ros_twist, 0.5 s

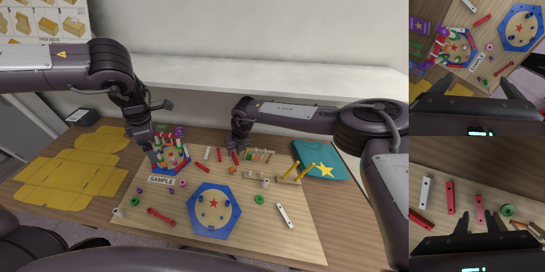R 565 -69 57, 2 1 -100, 37 -93 0, 36. L 404 242 249, 0 -1 -100, -87 -50 0, 110. Base. Camera 136 15 620, 68 11 -73, 16 -99 0

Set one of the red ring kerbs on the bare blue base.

right_twist: {linear: {x: -0.065, y: -0.034, z: 0.007}, angular: {x: 0.29, y: -0.74, z: 0.01}}
right_gripper: {position: 0.036}
left_twist: {linear: {x: -0.001, y: -0.001, z: 0.000}, angular: {x: 0.00, y: 0.00, z: 0.00}}
left_gripper: {position: 0.110}
cmd_vel: {linear: {x: 0.000, y: 0.000}, angular: {z: 0.000}}
